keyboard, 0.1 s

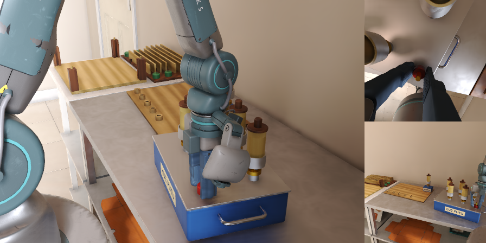R 44 464 665, 0 100 0, 40 0 -91, 26. Base. Camera 572, 0 43 90, 100 1 0

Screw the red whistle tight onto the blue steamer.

> x25
